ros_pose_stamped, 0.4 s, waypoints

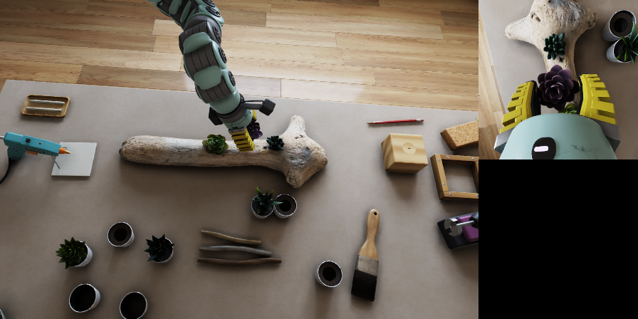R 307 428 124, -29 30 -91, 72 69 1, 57. Camera 613 692 812, -31 -29 -90, -74 67 4
pose: {position: {x: 0.3068, y: 0.4276, z: 0.1241}, orientation: {x: -0.381, y: -0.900, z: -0.086, w: 0.195}}
gripper: {position: 0.0565}

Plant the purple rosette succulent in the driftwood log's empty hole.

pose: {position: {x: 0.3103, y: 0.4264, z: 0.1177}, orientation: {x: -0.381, y: -0.900, z: -0.085, w: 0.195}}
gripper: {position: 0.0530}
